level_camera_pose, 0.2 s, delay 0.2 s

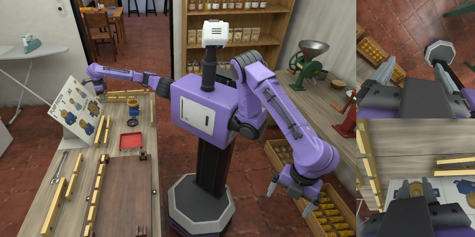R -499 769 1181, 3 100 0, 25 -1 -97, 32. L 331 599 349, 0 100 0, -77 0 64, 94. Base. Camera 898, 0 62 78, 100 0 0
R375692545503600500525499403032 L583650337500600500423500564094 B500500500

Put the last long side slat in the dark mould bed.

R374695574500600500509500400032
